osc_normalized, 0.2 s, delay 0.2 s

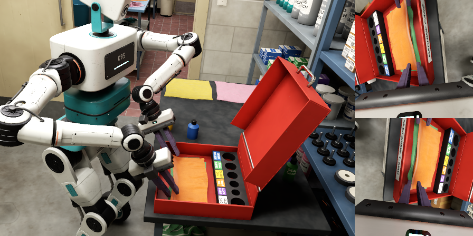R 502 -262 47, 41 32 -85, 80 33 51, 19. L 424 -75 46, 51 6 -86, -80 -32 -50, 19. Base. Camera 768 -988 780, -30 81 -51, 91 40 9

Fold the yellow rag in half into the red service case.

[-0.041, 0.063, 0.214, -0.023, 0.075, 0.000, 0.70, -0.035, 0.061, 0.215, -0.025, 0.077, -0.004, 0.70, 0.000, 0.000, 0.000]
